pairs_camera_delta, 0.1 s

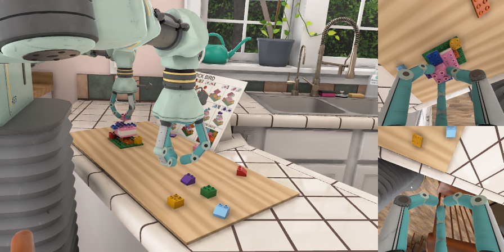R -25 72 625, -5 96 28, 48 27 -83, 12, tips 0 -14 133, 12 7 133, -12 7 133. L -247 -43 1250, -4 96 29, 60 26 -76, 28, tips 0 19 144, 21 -11 145, -21 -11 145. Base. Camera 442, 5 -96 -28

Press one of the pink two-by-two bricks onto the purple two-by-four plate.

R: position x=+0 y=+0 z=+0 grip=+1 thumb thumb_x=+0 thumb_y=+1 thumb_z=-1 index index_x=+0 index_y=+0 index_z=+0 middle middle_x=+0 middle_y=+0 middle_z=+0 | L: position x=-8 y=+9 z=+2 rotation rx=-0.4 ry=+2.2 rz=+1.2 grip=-15 thumb thumb_x=+0 thumb_y=-15 thumb_z=-8 index index_x=-26 index_y=+11 index_z=-14 middle middle_x=+26 middle_y=+12 middle_z=-15
